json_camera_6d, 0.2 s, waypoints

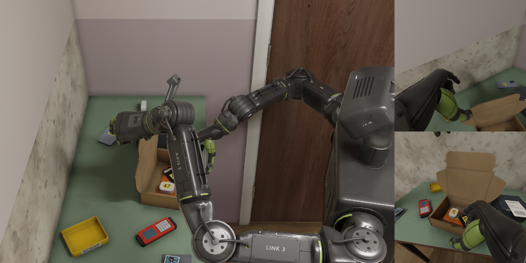R -7 106 1565, -17 97 16, -98 -18 8, 39, tips 15 9 125, 15 84 126, 6 43 74, -10 40 66, -21 39 60. L -174 6 1367, -14 39 91, 98 18 8, 50, tips 15 -2 124, 15 -91 125, 6 -43 74, -10 -40 66, -21 -39 60. Base. Camera 2001, 0 -72 -69
{"right": {"position": [-0.007, 0.106, 1.565], "rotation": [-0.103, 0.143, -0.984, -0.981, -0.180, 0.077], "gripper": 0.039, "thumb": [0.015, 0.009, 0.125], "index": [0.015, 0.084, 0.126], "middle": [0.006, 0.043, 0.074], "ring": [-0.010, 0.040, 0.066], "little": [-0.021, 0.039, 0.060]}, "left": {"position": [-0.174, 0.006, 1.367], "rotation": [0.132, -0.903, 0.408, 0.981, 0.179, 0.079], "gripper": 0.050, "thumb": [0.015, -0.002, 0.124], "index": [0.015, -0.091, 0.125], "middle": [0.006, -0.043, 0.074], "ring": [-0.010, -0.040, 0.066], "little": [-0.021, -0.039, 0.060]}, "base": [0.000, 0.000, 0.000]}

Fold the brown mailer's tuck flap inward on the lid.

{"right": {"position": [-0.007, 0.106, 1.566], "rotation": [-0.103, 0.144, -0.984, -0.981, -0.179, 0.077], "gripper": 0.040, "thumb": [0.015, 0.009, 0.125], "index": [0.015, 0.084, 0.126], "middle": [0.006, 0.044, 0.073], "ring": [-0.010, 0.040, 0.066], "little": [-0.021, 0.040, 0.059]}, "left": {"position": [-0.181, -0.005, 1.403], "rotation": [0.205, -0.883, 0.422, 0.975, 0.220, -0.014], "gripper": 0.050, "thumb": [0.015, -0.002, 0.124], "index": [0.015, -0.090, 0.125], "middle": [0.006, -0.043, 0.074], "ring": [-0.010, -0.040, 0.066], "little": [-0.021, -0.039, 0.060]}, "base": [0.000, 0.000, 0.000]}
